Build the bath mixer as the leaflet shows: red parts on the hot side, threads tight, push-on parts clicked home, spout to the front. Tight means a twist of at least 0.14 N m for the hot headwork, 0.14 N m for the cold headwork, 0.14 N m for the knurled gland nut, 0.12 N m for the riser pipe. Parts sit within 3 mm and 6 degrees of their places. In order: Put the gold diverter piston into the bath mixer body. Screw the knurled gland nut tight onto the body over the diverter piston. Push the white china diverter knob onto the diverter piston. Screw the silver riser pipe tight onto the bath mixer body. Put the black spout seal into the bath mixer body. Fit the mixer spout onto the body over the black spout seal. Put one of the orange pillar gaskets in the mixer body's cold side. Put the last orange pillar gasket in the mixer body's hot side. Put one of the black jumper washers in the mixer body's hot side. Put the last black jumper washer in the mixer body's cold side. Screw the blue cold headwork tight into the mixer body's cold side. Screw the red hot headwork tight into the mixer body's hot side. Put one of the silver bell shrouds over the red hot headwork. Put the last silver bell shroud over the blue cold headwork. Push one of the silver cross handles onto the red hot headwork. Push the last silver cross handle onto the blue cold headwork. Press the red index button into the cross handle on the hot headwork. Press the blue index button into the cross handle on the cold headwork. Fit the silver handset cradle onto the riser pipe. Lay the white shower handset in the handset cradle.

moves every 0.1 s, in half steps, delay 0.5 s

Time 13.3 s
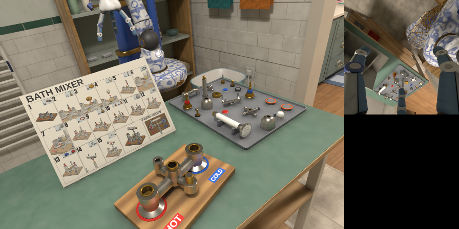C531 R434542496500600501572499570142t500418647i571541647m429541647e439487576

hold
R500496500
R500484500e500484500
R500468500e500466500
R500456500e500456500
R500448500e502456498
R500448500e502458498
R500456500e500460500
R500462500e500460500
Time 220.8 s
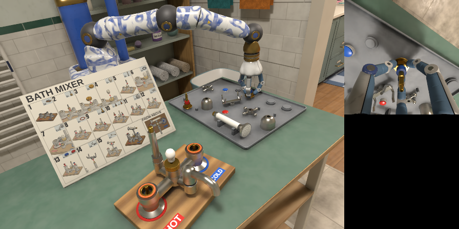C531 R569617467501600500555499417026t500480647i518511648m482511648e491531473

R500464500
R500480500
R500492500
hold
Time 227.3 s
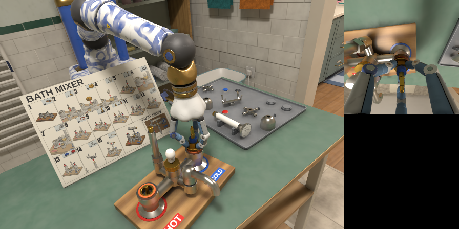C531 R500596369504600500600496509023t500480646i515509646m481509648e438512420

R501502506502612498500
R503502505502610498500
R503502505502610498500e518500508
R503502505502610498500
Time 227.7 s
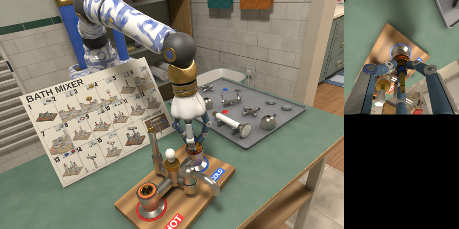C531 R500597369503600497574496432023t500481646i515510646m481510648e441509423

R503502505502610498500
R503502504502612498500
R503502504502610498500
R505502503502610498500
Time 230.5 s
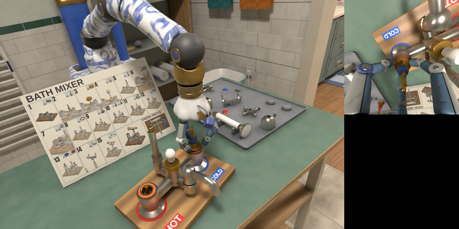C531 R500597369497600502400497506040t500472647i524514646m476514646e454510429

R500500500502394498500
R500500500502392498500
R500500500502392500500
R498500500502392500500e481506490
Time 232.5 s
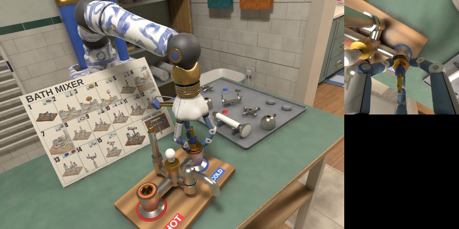C531 R500597369500600500564500577040t500472647i524514646m476514646e439515420

Rt500500499i497498500m504497500
Rt500499499i496498500m504498500
Rm500500499
R500500500500520500500t500502500i499499500m503499499
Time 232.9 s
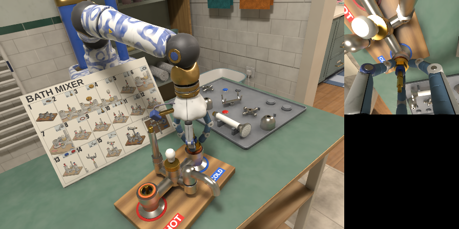C531 R500597369500600500516500599032t500477647i521512646m479512646e437517418

R500500500500546500500t500510497i490494495m512494495
R500500500500574500500t500515494i483491490m518489490
R500500500502596500500t500515493i482491489m519488489
R498500500502606500500t500517492i479490488m521487487
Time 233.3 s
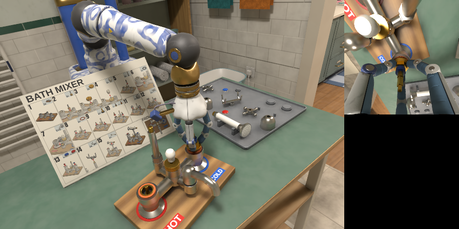C531 R500597369500600500515500599027t500477647i518510646m482510647e437517418

R498500502500608500500t500518491i477488486m523486485e505492505
R498500502500608500500t500519491i476488485m524485484
R496500503502608500500
R496500503502608502500
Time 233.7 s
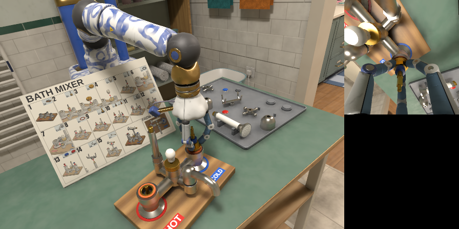C531 R500597369500600500545500589026t500478647i518509647m483511647e438515419

R497500505500610502500
R497500505500610500500
R499500506502608500500
R499500506502608500500
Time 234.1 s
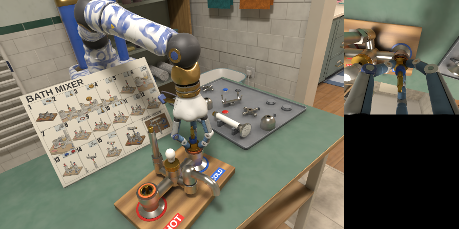C531 R500597369501600500596499529025t500479646i518509647m483511647e440514420

R499500506502608502500e512496508
R499500506502606500500
R501500506502608500500
R501500506502610500500
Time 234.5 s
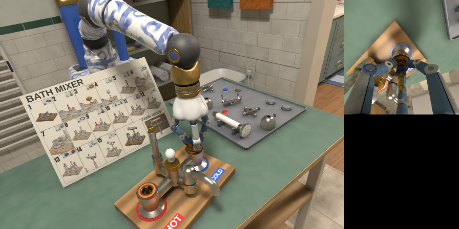C531 R500597369500600499587499450025t500480646i518510647m483513647e443511423

R501500506502608500500
R501500506502606500500
R503500505502608500500
R503500505502608498500e511498506
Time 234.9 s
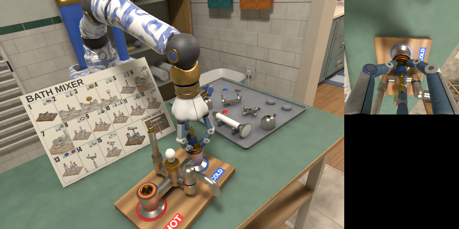C531 R499597368500600499524499403025t500481646i519510647m484514647e445509425

R503500505502610498500
R503500504502608498500
R503500504502608498500
R503500504502608498500
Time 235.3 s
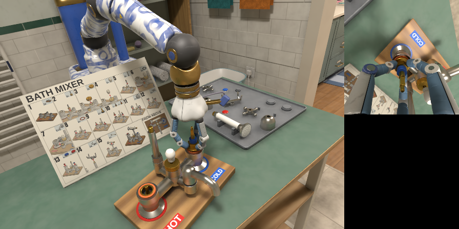C531 R499597369500600499445499416025t500481646i519510647m485515647e449508427

R503500504502606498500m523483484
R503500504502592498500t500513493i479490488m518486488
R503500504502572498500t500502498i491498496m505493496
R503500504500542498500t500494500i502504499m493500499
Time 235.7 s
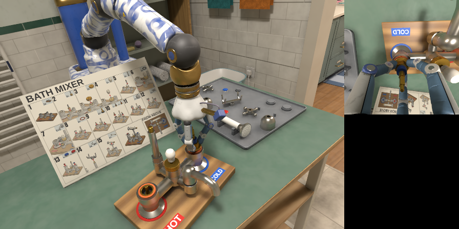C531 R499597369499600499402499482025t500481646i520509647m485514646e452507429

R502500502500516498500t500492501i505506500m491501500
Rt500492501i505507500m489502501
Rt500496500m493502501
Rt500499500i501501500m497500501
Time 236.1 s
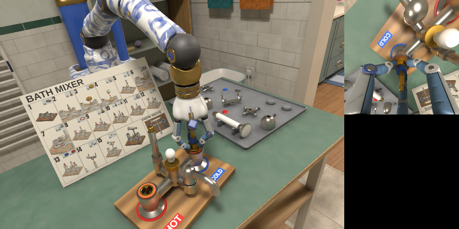C531 R499597369500600500417500555025t500480646i520509647m485514646e455507432

hold
R500498500500490500500m501500500
R500498500500468502500m501500500
R500500500500444502500
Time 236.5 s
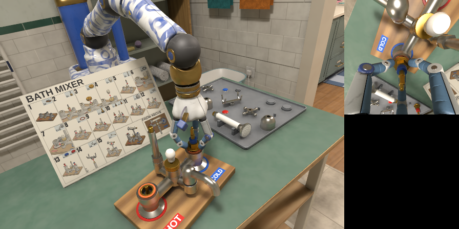C531 R500597369500600500429500571037t500473646i523513646m478514646e456507432

R500500500500420500500e483500487
R498500500500402500500
R498498500500398500500
R500500500500396500500
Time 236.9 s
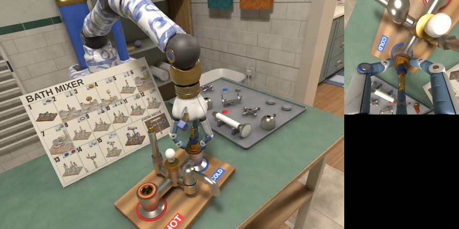C531 R500597369500600500427500568041t500472646i524515646m475514647e456507432

R500500500500398500500
R500500500500396500500
R500498502500396500500
R500498500500398500500e481506488
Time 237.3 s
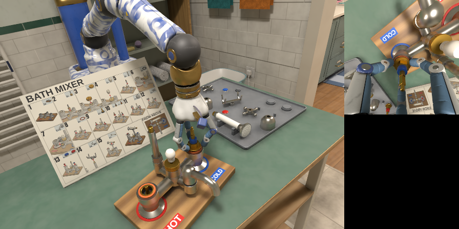C531 R500597369500600500402500519041t500472646i524514646m476514647e453507430

R500500500500398500500
R500500498500398500500
R500500500500398500500
R500500500500398500500
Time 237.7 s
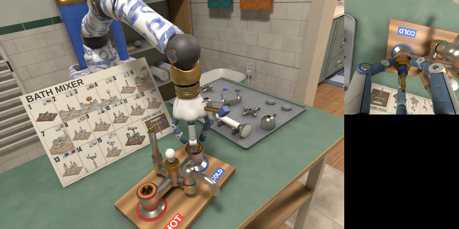C531 R500597369500600500417500444041t500472646i524514646m476514647e451508428

R500500502500396500500
R500500500498396500500
R500500500498396500500e483510487
R498500500500398502500
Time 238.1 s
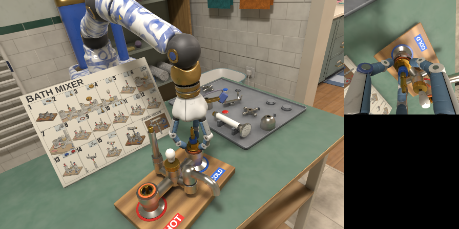C531 R500597369500600500480500402041t500472646i524514646m476514647e447509426

R498500500500396502500
R500498500500398500500
R500500502500398500500
R500500500500396500500
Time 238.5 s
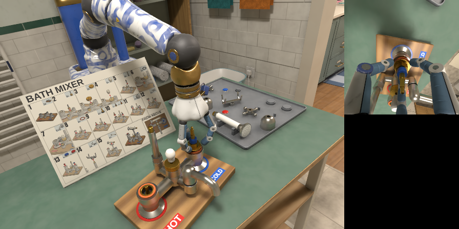C531 R500597369500600500555500416041t500472646i524514646m476514647e445510424

R500500500498396500500
R500500500498396500500
R500500500500398502500e488516492
R500500500500398502500
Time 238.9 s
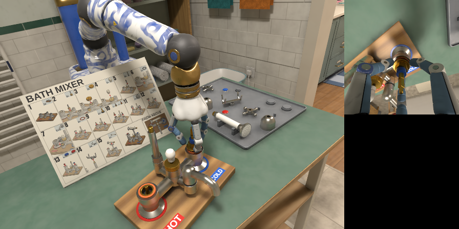C531 R500597369500600500598500478040t500472646i524514646m476514647e442512422

R500500500500398500500
R500498500500404500500t500504500i497498500m504498500
R500500500498420500500t500505500i496498500
R500500500498446500500i496498500m505497500
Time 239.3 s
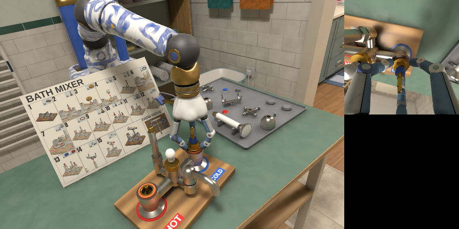C531 R500597369500600500584500554040t500472646i524514646m476514647e440514420

R498500500500474500500t500505500i496498500m505497500
Rt500505500i496497500m505497500
R500500500t500500501i496497500m505497500
R500500502t500499500i496497500m505497500
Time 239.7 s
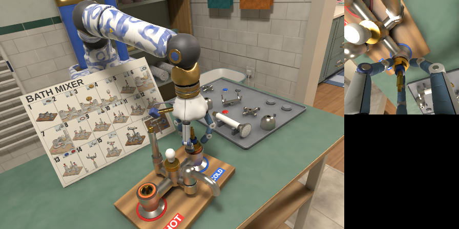C531 R500597369500600500525500597039t500473646i524514646m476514647e438517419

R500500502500510500500i500500501m506497499
R500502500500532500500t500505498i496498498m505497497
R500502500500556500500t500513495i487493493m514492492e500500500
R498502498500582500500t500520491i479488487m521487486
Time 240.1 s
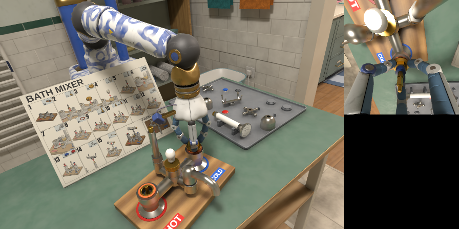C531 R500597369500600500500500600028t500478647i519512646m482511647e437517418

R498500498500598500500t500520491i478488487m522486486
R498500500500604500500t500522489i476486484m525484483
R496500501500604500500
R496500503502606500500
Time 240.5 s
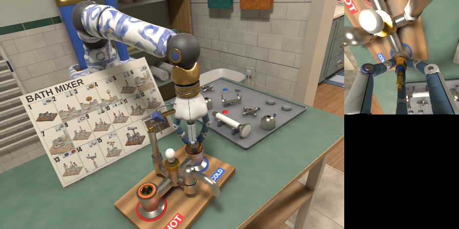C531 R500597369500600500510500599026t500476647i518510647m484510648e438517419

R496500503502604500500t500521490
R497500505502604502500e508492509
R497500505500602502500
R497500505502604500500
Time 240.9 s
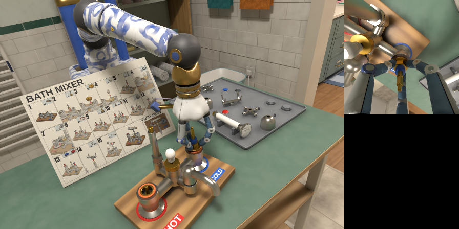C531 R500597369500600500570500571025t500478647i518510647m484511647e439515420

R497500507502604500500
R497500507502606502500
R500500508502604502500e512496508
R500500508502604500500
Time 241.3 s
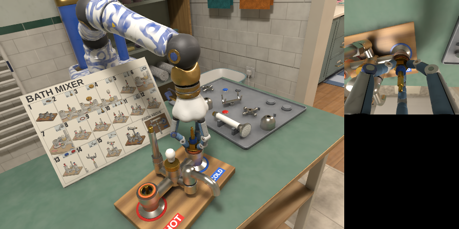C531 R500597369501600500600499501025t500479646i517511647m484512647e441513421

R502500508502604500500
R502500508502604500500
R504500507502602500500
R503500505504604499500
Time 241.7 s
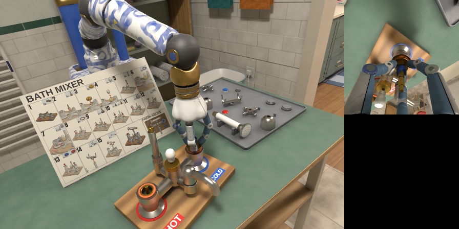C531 R500597368500600499572499431025t500480646i518512647m484513647e444511423

R503500505504604497500
R503500505502602498500
R505500505502604498500
R505500505502604500500e512500508
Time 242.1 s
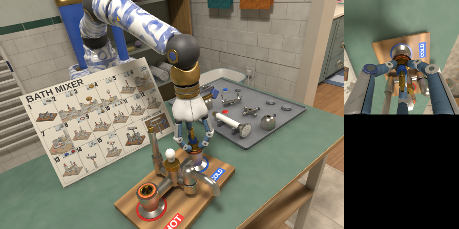C531 R499597368500600499502499400025t500481646i518512647m485514647e446509425

R505500503502604500500
R505500503502604498500
R505500503500604498500
R504500501500604498500
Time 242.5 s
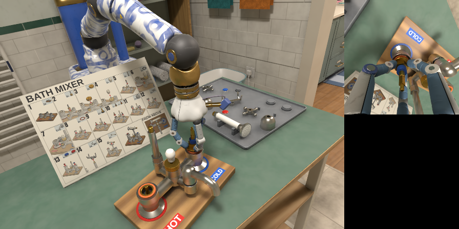C531 R499597369500600500432500427025t500481646i519511647m486514647e449508427

R504500501500596498500t500518491i475487485m521484485
R502500502502578498500t500509495i484492492m511489492
R502500500502554498500t500498499i497500498m497498498
R502500500500526498500t500492500i504504499m490502500
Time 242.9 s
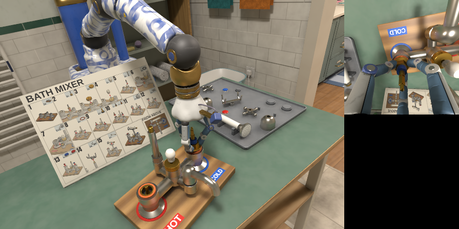C531 R499598369499600500400499496025t500480646i520510647m487514647e452508429

Rt500492501i505505500m489502500
R500498500500500500500t500493501i505505500m489501501
Rt500498500i502502500m495499500
hold
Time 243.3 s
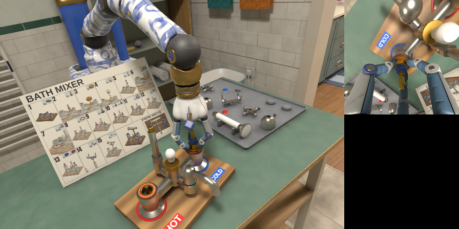C531 R500598369500600500421500561025t500480646i520510647m487514647e456507432

R500500500500492500500
R500500500500470500500
R500500500500444500500
R500500500500418500500e483502487
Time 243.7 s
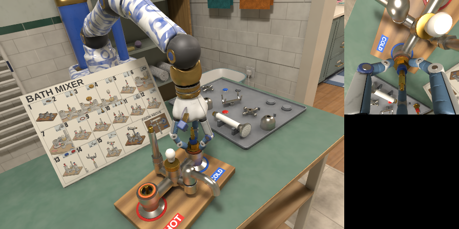C531 R500598369500600500429500570039t500472647i524514646m477515646e456507432

R500500500500402500500
R498498500498398500500
R498498500500396500500
R500500500500396500500
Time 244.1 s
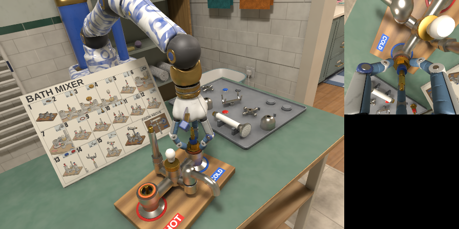C531 R500598369500600500422500563041t500472646i525514646m475514646e456507432

R500502500500396500500
R500500502500396500500
R500498500500398500500e483506487
R500500500500396500500
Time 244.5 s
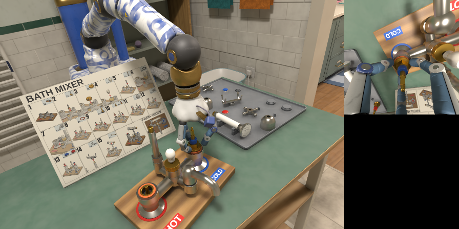C531 R500598369500600500400500500041t500472646i525514646m475514646e453507430

R498500500498396500500
R500500502498396500500
R500500500500396502500
R500500500500398502500e485514487
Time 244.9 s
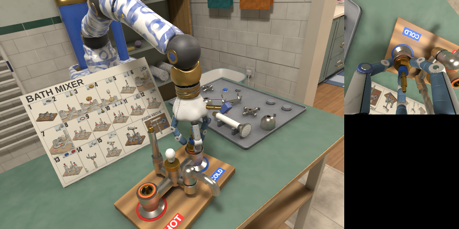C531 R500598369500600500429500429041t500472646i525514646m475514646e450508428

R500500500500398500500
R498498500500398500500
R500500500500398502500
R500500500500398502500
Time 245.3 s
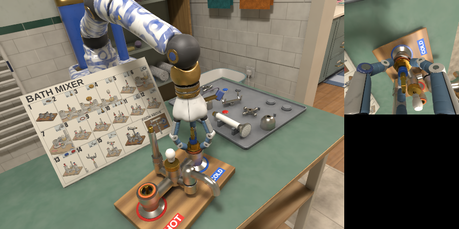C531 R500598369500600499500499400041t500472646i525514646m475514646e446509425

R500500500500396500500
R500500500500398500500
R500500500498398500500
R500500500498398500500e485510489
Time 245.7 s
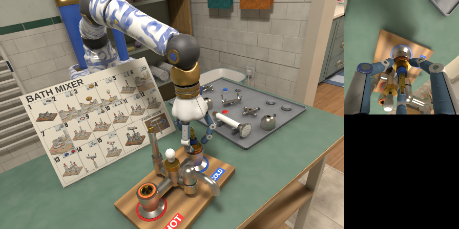C531 R500597369500600500570500429041t500472646i525514646m475514646e443511423

R500500500500398500500
R500500500500396500500
R500500500500396500500
R498498500498398500500
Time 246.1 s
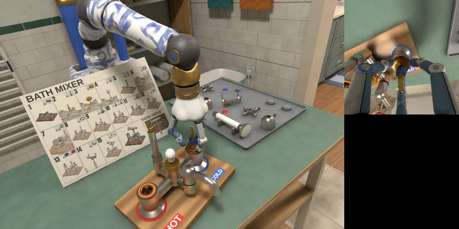C531 R500598369500600500600500498041t500472646i525514646m475514646e441513421

R498500500498404500500t500504500i497498500m503499500
R500500500500422502500m504498500
R500500500500446502500t500504500i496498500e495512497
R502500502500474500500t500504500i496498500m504498500
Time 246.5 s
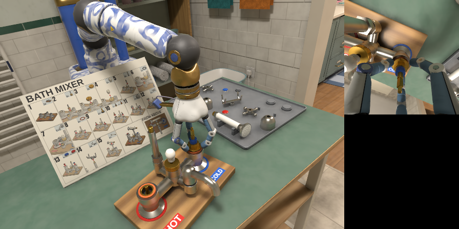C531 R500598369500600500572500569041t500472646i525514646m475514646e439515419

Rt500504500i496498500m504498500
R500500500t500504500i496498500
Rt500499500i496498500m504498500
R500500502500504500500i496498500m504498500
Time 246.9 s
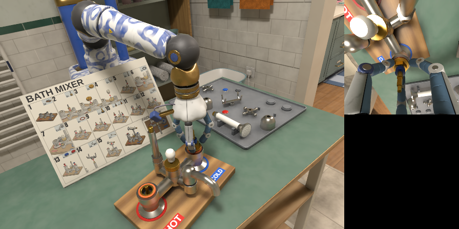C531 R499598369500600500511500599036t500475646i523513646m477513646e438517418

R500500502500522500500i501500500
R500500500500546500500t500508497i492496496m507496496
R500500500500572500500t500516494i484491491m515491491
R498500498500592500500t500516494i483491491m516490491
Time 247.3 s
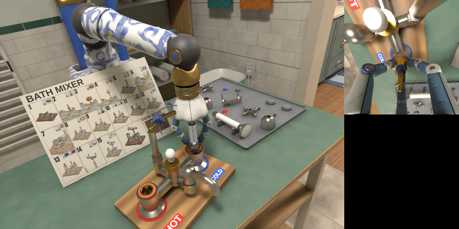C531 R500598369500600500499500600028t500478647i519511646m481511646e437518418

R498500500500602498500t500517493i481489489m518488489
R498500500500602500500t500518492i479488487m520487487e503492505
R498500500500604500500t500520490i477486485m523485484
R496500503502604500500
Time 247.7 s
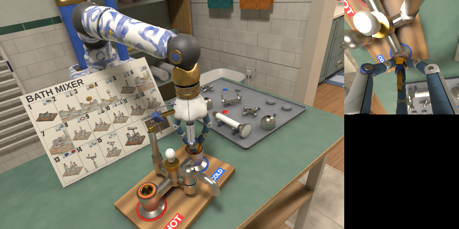C531 R500598369500600500516500599026t500476647i518510646m484511647e438517418

R496500503502602500500
R496500503502604500500
R497500505500604502500
R497500505500604502500
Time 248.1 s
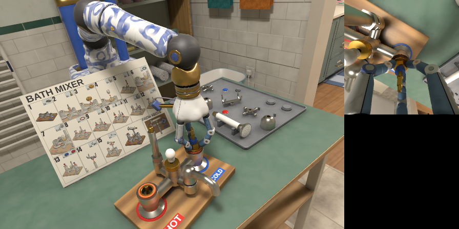C531 R500598369500600500578500563026t500478646i517510646m483511647e439515420

R497500507502604500500e509492506
R497500507502604500500
R497500507502604502500
R499500506502602502500
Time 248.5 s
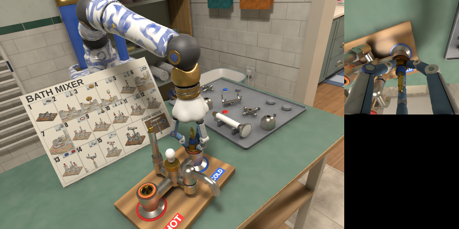C531 R500598369501600500599499490026t500479646i517511646m483512647e441513421

R499500506502604500500
R502500508502604500500e510496508
R502500508502602500500
R502500508502602500500
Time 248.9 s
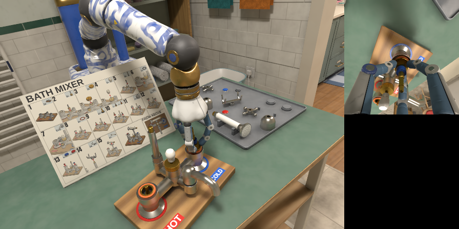C531 R500598368501600499563499422026t500480646i517512647m484513647e444511423

R503500505502604500500
R503500505502602500500
R503500505502602500500
R503500505502602498500
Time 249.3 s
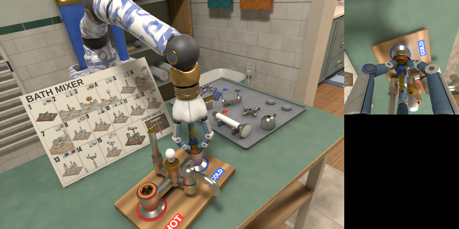C531 R499598368500600499490499401026t500480646i518511647m485514647e446509425

R505498505502602498500
R505498503502604498500e511500506
R505500503502604498500
R503498504502602498500m521484486
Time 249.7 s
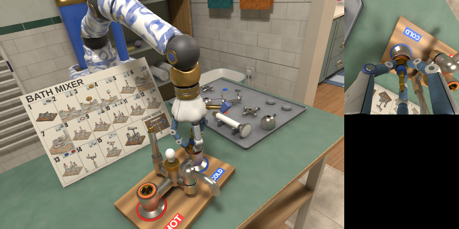C531 R499598369500600499423499436025t500480646i519511647m485514646e450508428

R503498504502586498500t500513494i480490489m515487490
R502498502502564498500t500502498i493498496m503495497
R502498502502536498500t500494500i503504499m492501500
R502498502500512498500t500492501i505505500m490502501
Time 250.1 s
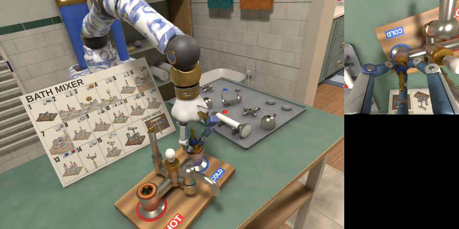C531 R499598369499600500400499508025t500480646i519510647m486514646e453508430

Rt500492501i505505500m488502501
R500500500500500500500t500496501i504503501m494500501
Rt500499500i501501500
hold
